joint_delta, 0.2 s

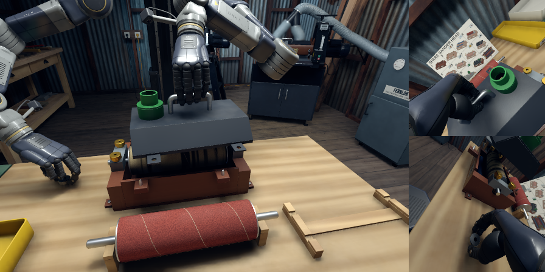R joints 76 68 -111 79 112 -56 -84, 417 -306 19, -1 0 -100, 27 96 0, 30, tips 15 25 124, 23 71 125, 6 69 125, -10 40 66, -21 39 59. L joints 22 60 -69 113 31 -101 57, 452 27 232, 0 0 -100, -98 17 0, 0, tips 16 -42 124, 21 -56 125, 4 -48 125, -12 -50 121, -27 -50 109. Torso joints 677. Base. Camera 931 -14 397, -86 16 -48, 18 98 0

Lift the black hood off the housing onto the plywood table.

R525518499547485528564479t501516495i499492498m500492497r500500497l501500497 L618484504544533520427500t499487495i500509497m500503498r500502499l500501500 T501 B500500500
